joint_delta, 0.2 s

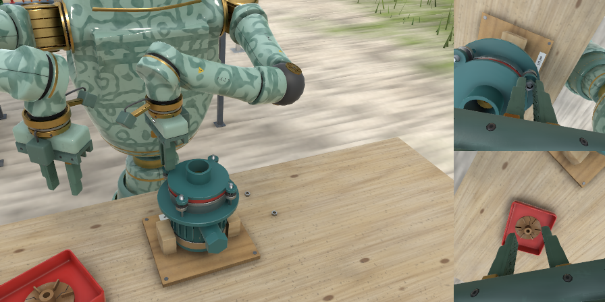R joints 117 53 -103 110 -113 108 -121, 458 -253 241, -1 0 -100, 61 79 -1, 36. L joints 84 1 -71 96 131 -140 -119, 405 -52 202, 1 0 -100, -99 -11 -1, 12. Torso joints 311. Base. Camera 1072 -221 720, -74 34 -58, 39 92 4

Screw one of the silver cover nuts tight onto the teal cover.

R500500500500500500499500 L492499504500497492473488 B500500500
